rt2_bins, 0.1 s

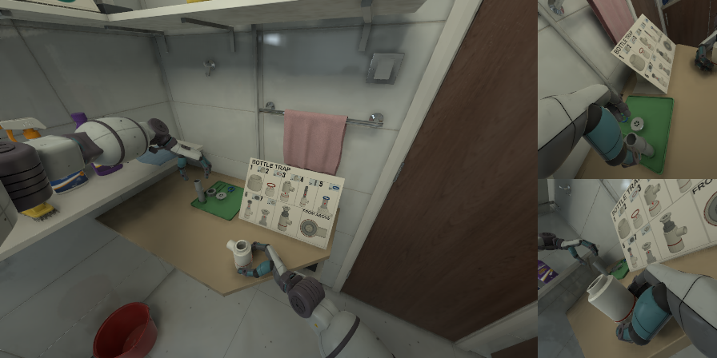R 574 154 28, -2 95 -31, 100 2 0, 58, tips 20 19 153, 30 96 155, 6 98 155. L 876 458 181, -2 0 -100, -44 90 1, 70, tips 22 -13 153, 34 -103 155, 9 -103 154. Base. Camera 211 12 661, 81 11 -57, 14 -99 0

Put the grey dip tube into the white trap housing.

0 128 128 128 128 128 128 162 128 128 128 128 128 128 128 128 128 128 128 125 128 128 128 105 128 128 128 128 128 128 128 128 128 128 128 128
